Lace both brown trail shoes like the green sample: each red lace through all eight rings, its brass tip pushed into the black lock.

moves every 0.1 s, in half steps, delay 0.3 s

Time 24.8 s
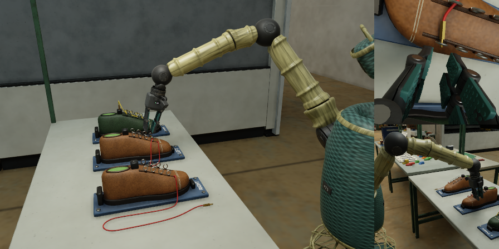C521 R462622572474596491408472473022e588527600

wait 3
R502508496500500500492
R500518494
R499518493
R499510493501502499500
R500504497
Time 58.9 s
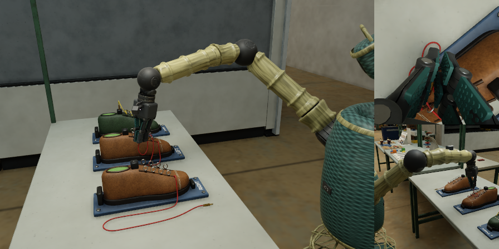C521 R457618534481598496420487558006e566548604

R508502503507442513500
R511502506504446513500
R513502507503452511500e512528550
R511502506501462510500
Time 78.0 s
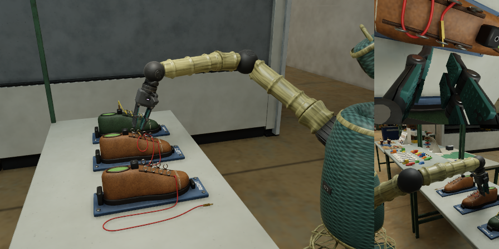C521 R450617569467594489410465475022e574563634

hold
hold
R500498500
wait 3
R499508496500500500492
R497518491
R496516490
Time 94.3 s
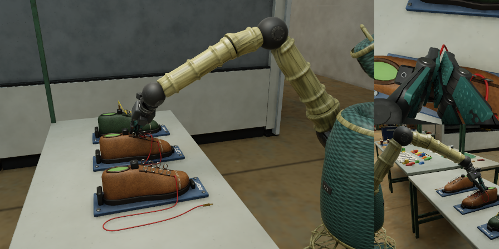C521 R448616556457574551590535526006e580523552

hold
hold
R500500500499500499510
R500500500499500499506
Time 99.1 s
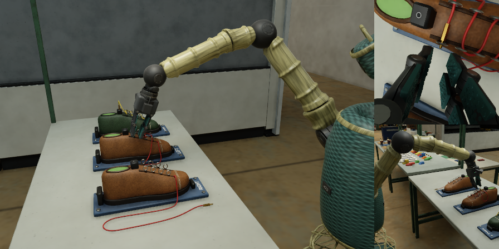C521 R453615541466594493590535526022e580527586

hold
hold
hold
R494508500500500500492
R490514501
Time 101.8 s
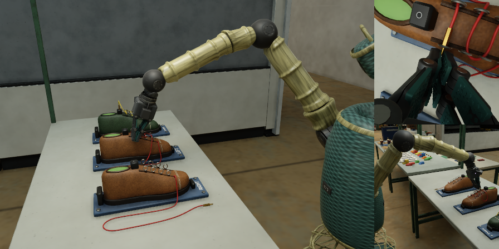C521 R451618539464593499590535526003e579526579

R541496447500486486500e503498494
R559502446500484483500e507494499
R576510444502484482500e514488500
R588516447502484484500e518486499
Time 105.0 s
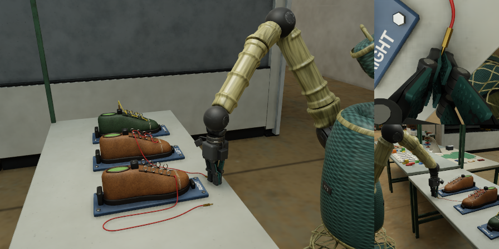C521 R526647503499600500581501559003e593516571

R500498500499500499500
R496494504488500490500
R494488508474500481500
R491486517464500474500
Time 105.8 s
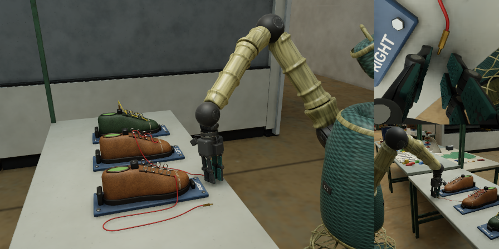C521 R525645505512598483581500559024e586524590

R488496520458500471500
R493498515465500475500
R493500513474500481500
R496500504483500488500
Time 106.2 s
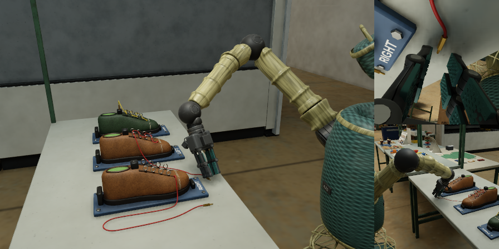C521 R522642509534582453581500559024e576546618

hold
hold
hold
R496510498
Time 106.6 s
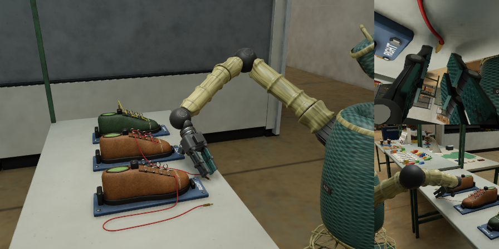C521 R521642512544565438581500559024e572561629

R492518497500502500500
R493516496
R497508497
R499508499501500501490
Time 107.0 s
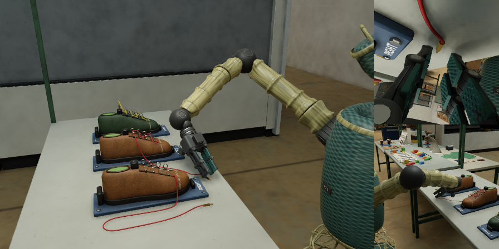C521 R521643511545564438581501559024e571562629

R499508499501500501490
R499508499500502500479
hold
hold
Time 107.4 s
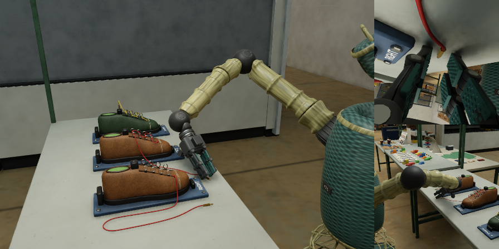C521 R520644511544564438581500558021e570562628

hold
hold
hold
hold
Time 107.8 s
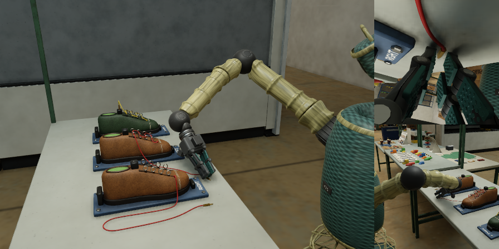C521 R520644511544564437582500558014e570562628

hold
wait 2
R497486500501500501500e503494500
R493462501507500504500e513478496
R483438505517504512500
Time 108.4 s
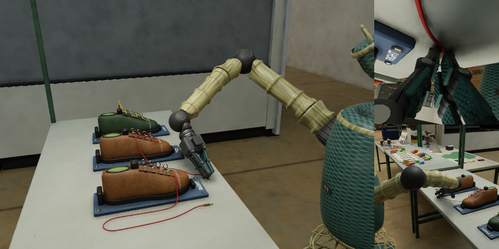C521 R520644511544564437582500557006e571562628

R473426506528508518500
R460424510533508521500
R446428516535508522500
R434434524535508522500e527428430
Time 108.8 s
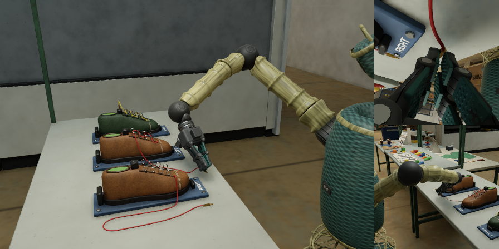C521 R517635512538572442583500556006e574556627

R429440527535508519500e519440427
R424448528535508519500e510448421
R419452528535508519500e505456418
R414456529534508518500e496466415
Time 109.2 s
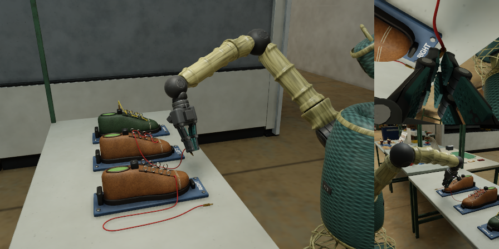C521 R504619516523589461586500551006e582538613

R412460532534508518500e491476415
R411466535534508518500e484484416
R411472535535508516500e479492415
R410478536536508518500e474500412
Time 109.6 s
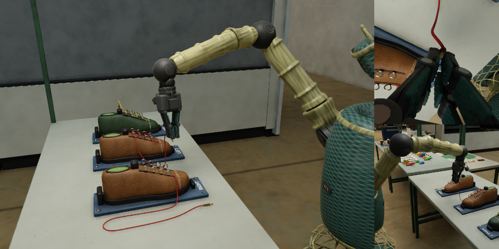C521 R486609523508598483589500545006e582529596

R409484537538508516500e468508412
R411490537539508518500e465514411
R413496539542510518500e464520410
R418508536543510517500
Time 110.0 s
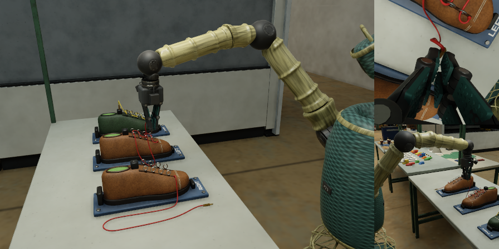C521 R466603531496600509592500540006e577528578

R427516534543508517500
R446524530542508515500
R464526523538508514500
R481522515529506511500
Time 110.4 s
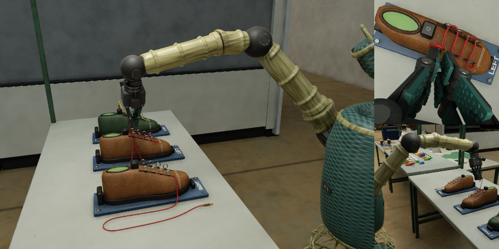C521 R448602540487591538594500533006e569532559

R491518508520502506500
R498510504
hold
hold
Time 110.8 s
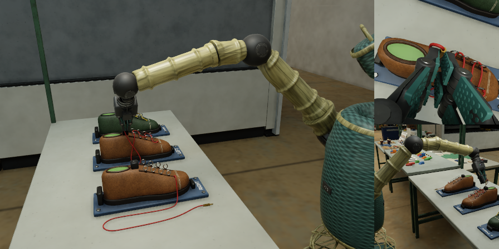C521 R441607544482578560596501528006e565538544

R500500500
R500502500
R499508501
R499512501501502499500
R500512503e494506506
R500510503
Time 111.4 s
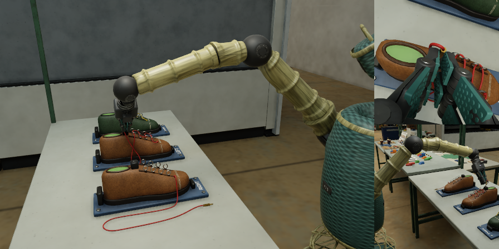C521 R441608544481577562596501528006e564538542

R500508503
R500508497
R500512497
R500514500
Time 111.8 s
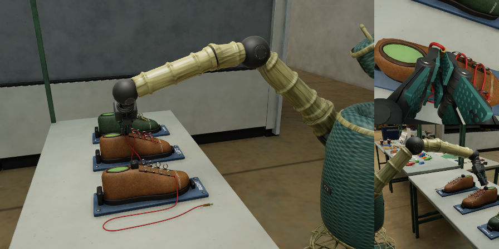C521 R441610545482576562596500527006e563540542

R500512500
hold
hold
R500506500
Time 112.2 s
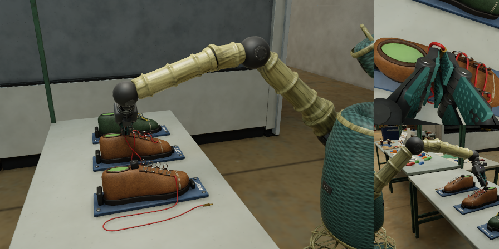C521 R441612545482576563596500527006e563540542

R500502500497500500512
hold
hold
hold
R500498500499500499500
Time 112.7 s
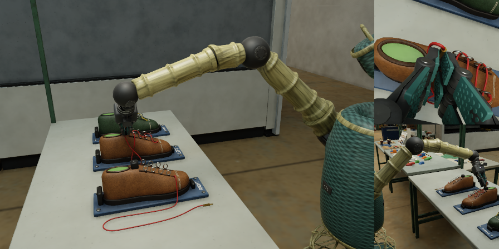C521 R440612545482576563596500527012e563540542

R501492501485500495500
R500484503469500491500
R500478503455500488500
R499478501448498486500e485514600
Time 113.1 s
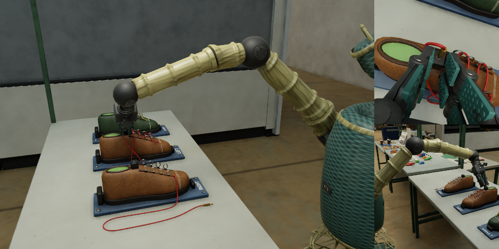C521 R440612545482577562596500527018e563540542

R498478504447500485500
R500478508447500485500
R498482504452500488500
R498484507463500491500
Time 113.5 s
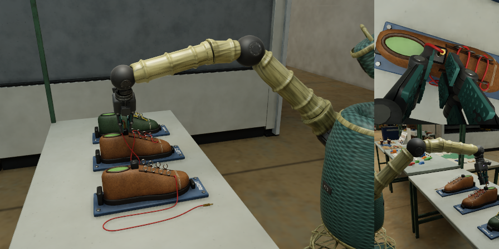C521 R441609545488591541596500527018e561541558

R500490506480500494500
hold
hold
hold
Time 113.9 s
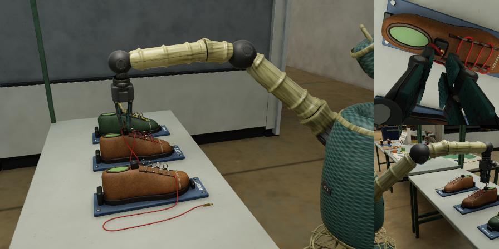C521 R440604547499600503596500528018e557546574

hold
hold
R500498494
hold
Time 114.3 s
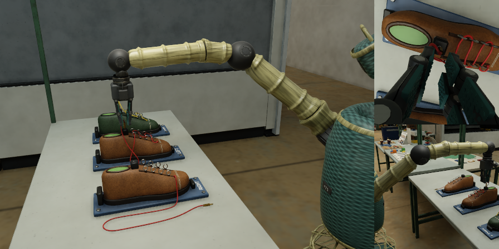C521 R440604547500600501596500528018e557547575

hold
R500500500
hold
hold
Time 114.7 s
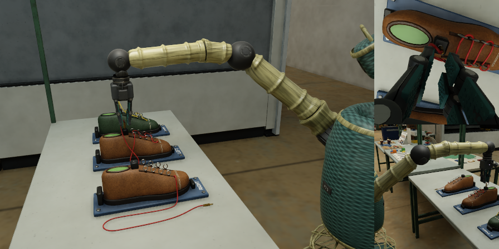C521 R440604546500600501596500528018e557547574

R500498500
R500496500500500500482
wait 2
R500500500
R500500500
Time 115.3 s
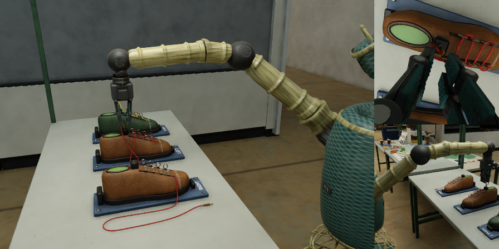C521 R440603546500600501596500528018e557547574

R500510500
R500520500
R500526500
R499532499
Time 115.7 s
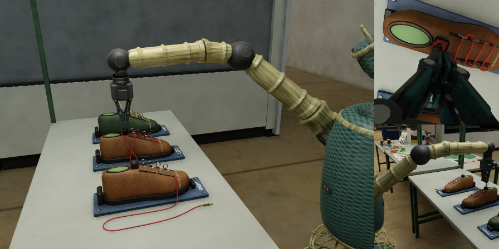C521 R440603546500600501596500528002e557547574

R500536500
R500538503
R498532504
hold
